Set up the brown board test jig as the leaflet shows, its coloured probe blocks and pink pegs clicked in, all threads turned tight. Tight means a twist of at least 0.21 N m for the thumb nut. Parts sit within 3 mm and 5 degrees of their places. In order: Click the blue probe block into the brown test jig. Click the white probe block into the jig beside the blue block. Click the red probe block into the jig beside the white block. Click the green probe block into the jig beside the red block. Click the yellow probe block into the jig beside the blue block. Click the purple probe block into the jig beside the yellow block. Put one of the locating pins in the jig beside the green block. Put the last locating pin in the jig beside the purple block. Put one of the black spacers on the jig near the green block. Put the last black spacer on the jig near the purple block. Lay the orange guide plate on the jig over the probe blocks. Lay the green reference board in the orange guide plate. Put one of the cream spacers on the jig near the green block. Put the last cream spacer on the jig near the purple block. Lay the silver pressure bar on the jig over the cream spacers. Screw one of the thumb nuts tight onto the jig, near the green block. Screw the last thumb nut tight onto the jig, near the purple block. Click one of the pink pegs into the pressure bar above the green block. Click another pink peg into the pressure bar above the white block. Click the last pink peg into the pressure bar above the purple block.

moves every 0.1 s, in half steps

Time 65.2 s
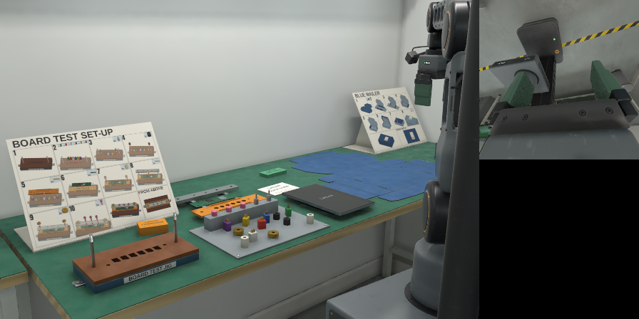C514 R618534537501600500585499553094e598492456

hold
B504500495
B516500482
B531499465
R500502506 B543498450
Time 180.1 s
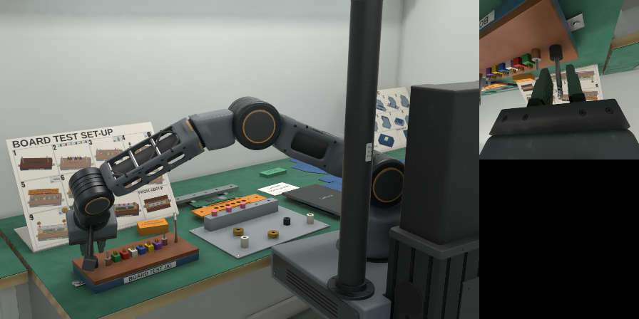C514 R418603492477581554408500461025e506535486

R504430502
R518436511500506500500
R537448524500512500500
R560464541500518500500
R578478552500524500500
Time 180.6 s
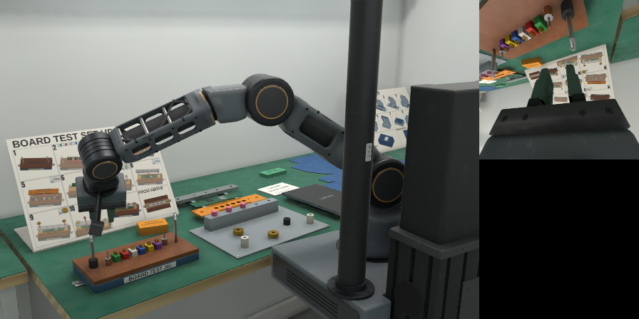C514 R426588498481581555405499468025e514523489

R584490556500528500500
R586496558499530499500
R586502558499530499500
R586504558501528499509
R587506556501528499500
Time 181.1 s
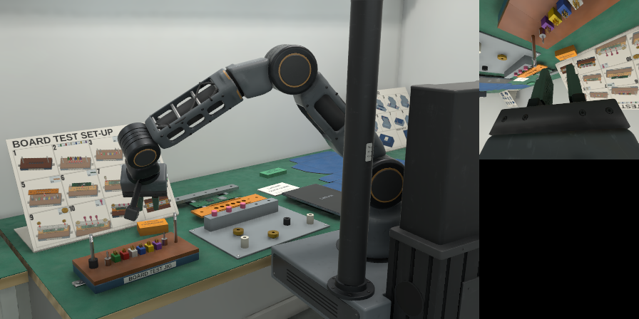C514 R449587513496582558400499494025e526509496

R587508556500528500500
R587508556500530500500
R586510555500530497500
R586512555500528497500
R584512556500528500500
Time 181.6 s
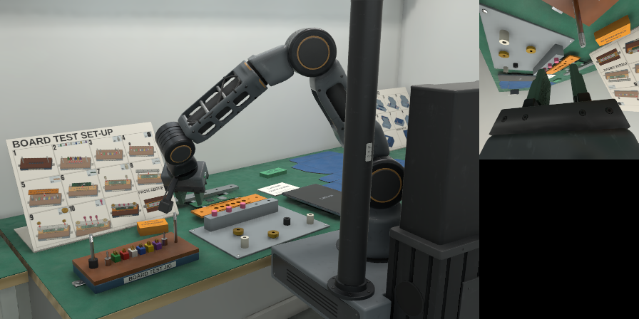C514 R473590528511582557402499521034e537501502

R586512555500528500500
R586514555500528500500
R586514555501528499500
R583514555500528497500
R583518555499528499500
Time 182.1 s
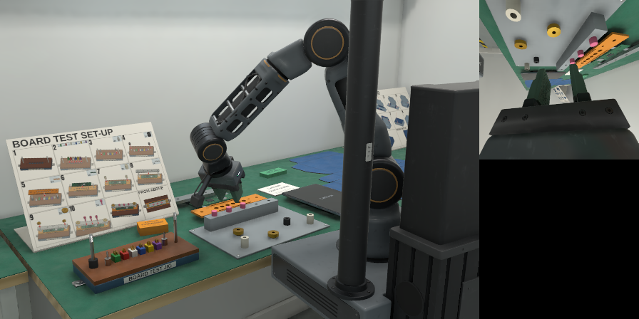C514 R496593544526582552411499545034e546497508

R585520553500528500500
R585520553500528500500
R583522552500528500500
R580526552501526499500
R580530552501526499500
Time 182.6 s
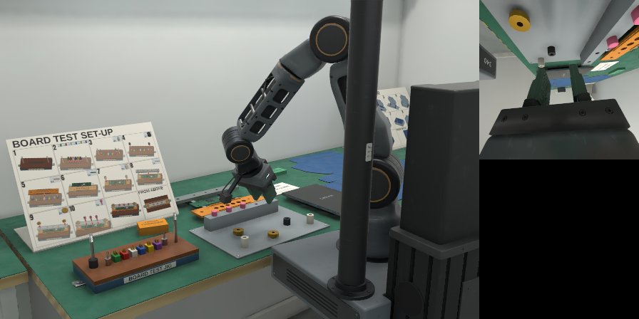C514 R519600558538582543426499567034e551496514

R575540549500524500500
R564546542500520500500
R544548528500514500500
R522542516500508500500
R508530506
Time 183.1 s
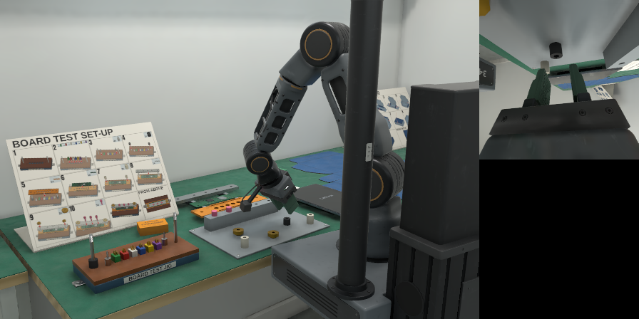C514 R533611567544582536438500578034e548499523

R501516501
hold
R500502500
hold
hold
